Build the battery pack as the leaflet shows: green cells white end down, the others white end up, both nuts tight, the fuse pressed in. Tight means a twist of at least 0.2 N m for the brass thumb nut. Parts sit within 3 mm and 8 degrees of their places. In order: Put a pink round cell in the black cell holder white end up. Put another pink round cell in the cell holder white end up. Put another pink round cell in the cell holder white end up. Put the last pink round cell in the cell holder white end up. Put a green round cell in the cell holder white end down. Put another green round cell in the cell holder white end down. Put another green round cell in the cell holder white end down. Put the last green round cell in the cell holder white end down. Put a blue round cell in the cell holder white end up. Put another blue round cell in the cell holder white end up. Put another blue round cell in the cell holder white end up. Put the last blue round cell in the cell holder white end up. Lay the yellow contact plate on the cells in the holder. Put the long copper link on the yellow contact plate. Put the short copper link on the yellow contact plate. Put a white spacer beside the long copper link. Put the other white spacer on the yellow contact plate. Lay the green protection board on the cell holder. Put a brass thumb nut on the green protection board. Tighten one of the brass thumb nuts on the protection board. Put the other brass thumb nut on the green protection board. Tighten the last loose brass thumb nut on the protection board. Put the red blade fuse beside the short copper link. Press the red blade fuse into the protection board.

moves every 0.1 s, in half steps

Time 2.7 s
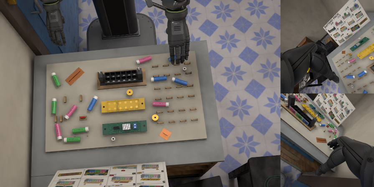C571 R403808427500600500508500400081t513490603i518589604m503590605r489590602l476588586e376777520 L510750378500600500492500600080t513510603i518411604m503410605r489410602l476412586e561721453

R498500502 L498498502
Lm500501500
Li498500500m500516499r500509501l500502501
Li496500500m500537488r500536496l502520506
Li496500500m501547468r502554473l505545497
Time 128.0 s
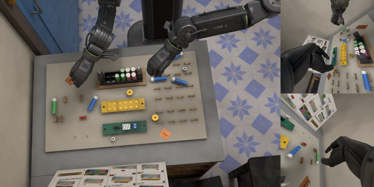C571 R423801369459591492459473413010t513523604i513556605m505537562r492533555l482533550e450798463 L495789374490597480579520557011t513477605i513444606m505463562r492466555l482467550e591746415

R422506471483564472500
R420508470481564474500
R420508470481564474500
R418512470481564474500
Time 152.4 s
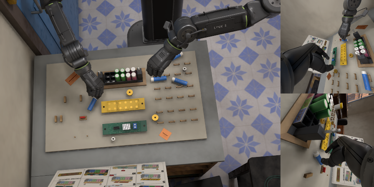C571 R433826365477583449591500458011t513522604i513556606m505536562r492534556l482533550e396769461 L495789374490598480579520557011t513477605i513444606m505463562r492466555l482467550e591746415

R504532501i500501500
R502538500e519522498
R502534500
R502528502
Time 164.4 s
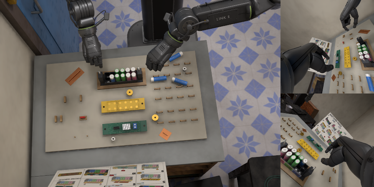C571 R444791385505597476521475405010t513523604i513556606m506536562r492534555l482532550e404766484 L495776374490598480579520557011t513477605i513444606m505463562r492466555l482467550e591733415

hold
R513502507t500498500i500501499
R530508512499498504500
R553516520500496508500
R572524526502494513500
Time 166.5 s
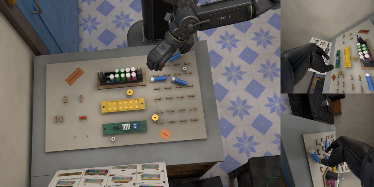C571 R521822412452583473548500412013t512521604i513557605m506536562r492534555l482532550e464785480 L496776374490597480579520557011t513477605i513444606m505463562r492466555l482467550e591733415

R517524509e500502467
hold
hold
hold
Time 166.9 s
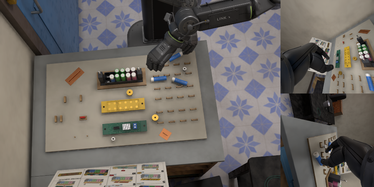C571 R523825413452583473549500413013t512521604i513557605m506536562r492534555l482532550e464786476 L495776374490597480579520557011t513477605i513444606m505463562r492466555l482467550e591733415

hold
R498500500500500500500
hold
hold
R500510502
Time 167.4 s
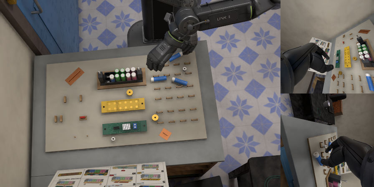C571 R523825412452583473549500413013t512521604i513557605m506536562r492534555l482532550e464786476 L495776374490597480579520557011t513477605i513444606m505463562r492466555l482467550e591733415

R500522502
R500534502e497500485
R498538502e498500481
R498536502
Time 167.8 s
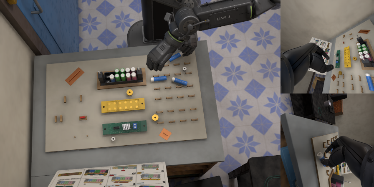C571 R523830412451583473548500413013t512521604i513557605m506536562r492534555l482532550e464786475 L495776374490597480579520557011t513477605i513444606m505463562r492466555l482467550e591732415

R498528500
R500518502
hold
hold
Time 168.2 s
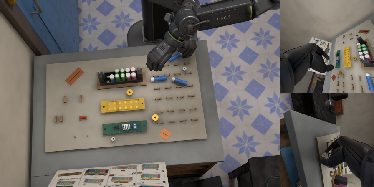C571 R523834412451583473549500413013t512521604i513557605m506536562r492534555l482532550e464786474 L495776374490597480579520557011t513477605i513444606m505463562r492466555l482467550e591732415

hold
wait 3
R496500501
hold
hold
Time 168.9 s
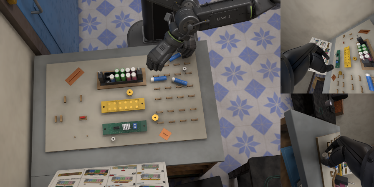C571 R523834412452583473549500413013t512521604i513557605m506536562r492534555l482532550e464786474 L495776374490597480579520557011t513477605i513444606m505463562r492466555l482467550e591732415

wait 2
Rt500505500i499497500
hold
Rt500505500
Rt500504500i500497500
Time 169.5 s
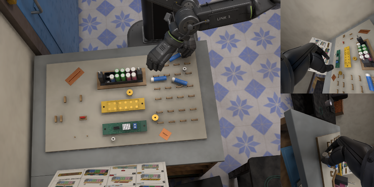C571 R523834412452583473549500413008t513525604i513555605m506536562r492534555l482532550e464786474 L495776374490597480579520557011t513477605i513444606m505463562r492466555l482467550e591732415

Rt500502500i500497500
Rt500501500i500501500
Rt500502499i500499499m500500499l500501499
Rt500504499i500498499r500500499
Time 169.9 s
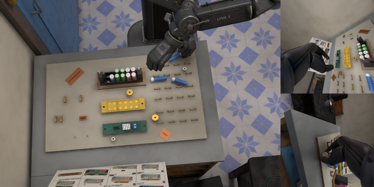C571 R523834412452583473549500413007t513526605i513555605m506536562r492534555l482533550e464786474 L495776374490597480579520557011t513477605i513444606m505463562r492466555l482467550e591732415

R498496502m500500498r500500498l500500498
R498490502i500497500l500500499
R500480502t500502500l500500499
R500470502
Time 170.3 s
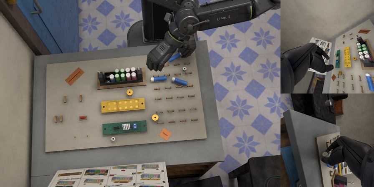C571 R523833412452583473549500413006t513527604i513555605m506536560r492534553l482533548e463786474 L495776374490597480579520557011t513477605i513444606m505463562r492466555l482467550e591732415

R500462502m500500499
R498460502e506500513
R498464502
R500470502
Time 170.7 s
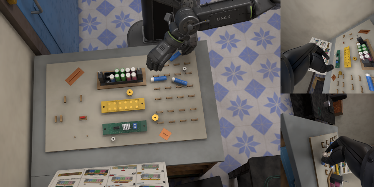C571 R523827412452583473549500413006t512526605i513554605m506536559r492534553l482533548e464786476 L495776374490597480579520557011t513477605i513444606m505463562r492466555l482467550e591733415

R500480502
hold
hold
hold
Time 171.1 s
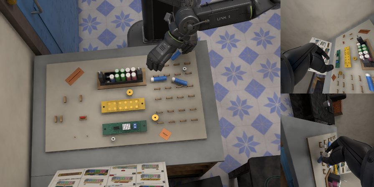C571 R523825412452583473549500413006t512526605i513554605m506536559r492534553l482533548e464786476 L495776374490597480579520557011t513477605i513444606m505463562r492466555l482467550e591732415

hold
Rt501508497i501493498
R500496502t501514495i502487496m500500498r499500498l500501498
R498482502t502519493i503481493m500500497l500500498
